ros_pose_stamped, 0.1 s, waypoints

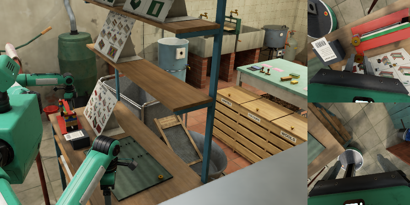R 506 -278 1186, 0 0 -100, 0 -100 0, 110. L 159 703 1053, 0 -1 -100, 11 99 -1, 26. Base. Camera 621 -1097 1957, 5 90 -44, 100 -5 0
right_pose: {position: {x: 0.5056, y: -0.2782, z: 1.1859}, orientation: {x: 1.000, y: 0.000, z: -0.001, w: 0.000}}
right_gripper: {position: 0.1100}
left_pose: {position: {x: 0.1590, y: 0.7032, z: 1.0526}, orientation: {x: 0.055, y: 0.998, z: -0.005, w: 0.001}}
left_gripper: {position: 0.0256}
base: {forward: 0.0000, left: 0.0000, turn_left: 0.000}

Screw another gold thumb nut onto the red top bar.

right_pose: {position: {x: 0.5058, y: -0.2783, z: 1.1860}, orientation: {x: 1.000, y: 0.000, z: 0.000, w: 0.000}}
left_pose: {position: {x: 0.1504, y: 0.7117, z: 1.0525}, orientation: {x: 0.037, y: 0.999, z: -0.006, w: 0.001}}
left_gripper: {position: 0.0010}
base: {forward: -0.0003, left: 0.0001, turn_left: 0.000}
